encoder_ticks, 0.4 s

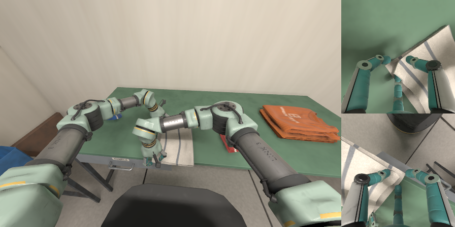R joints 86 -6 -103 94 -128 97 162, 398 116 829, 6 -4 -100, 0 100 -4, 40, tips 0 -28 147, 24 14 146, -25 14 146. L joints 81 24 -94 63 -103 70 -72, 654 101 831, 16 -34 -93, -3 -94 34, 40, tips 0 28 147, 24 -14 147, -24 -14 146. Torso joints 334. Base. Head 5 40. Camera 112 9 1378, 76 7 -65, 9 -100 0
3026,1980,881,3117,591,3153,3888,40,0,-28,147,24,14,146,-25,14,146,2974,2315,977,2769,874,2845,1225,40,0,28,147,24,-14,147,-24,-14,146,334,0,0,2048,2104,2504

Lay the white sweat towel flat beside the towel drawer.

3026,1969,882,3104,593,3154,3885,40,0,-28,147,25,14,147,-25,14,146,2975,2324,978,2773,876,2846,1219,40,0,28,147,24,-14,146,-24,-14,146,334,0,0,2048,2104,2504
